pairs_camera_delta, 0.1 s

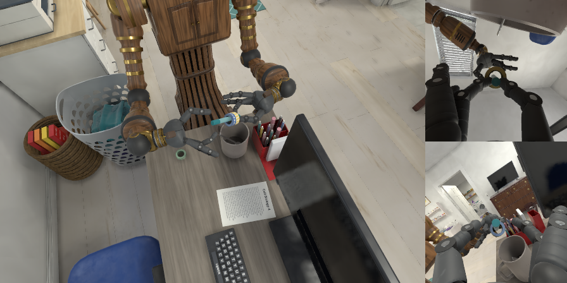R -9 -56 758, 96 -28 0, 28 96 -1, 57, tips 0 -38 145, 23 99 132, 0 36 147, -23 102 129. L 93 -91 845, -80 50 -32, 58 76 -28, 8, tips 0 13 144, 23 -87 141, 0 -13 146, -23 -78 145. Camera 928, -7 -47 -88

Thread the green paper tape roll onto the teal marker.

R: position x=-30 y=+6 z=-6 rotation rx=-2.3 ry=-3.0 rz=+1.8 grip=+1 thumb thumb_x=+0 thumb_y=-1 thumb_z=+0 index index_x=+0 index_y=+4 index_z=-3 middle middle_x=+0 middle_y=+0 middle_z=+0 ring ring_x=+0 ring_y=+0 ring_z=+0 | L: position x=+0 y=+0 z=+0 grip=-8 thumb thumb_x=+0 thumb_y=-21 thumb_z=-9 index index_x=+0 index_y=+0 index_z=+0 middle middle_x=+0 middle_y=+37 middle_z=-24 ring ring_x=+0 ring_y=-1 ring_z=+0
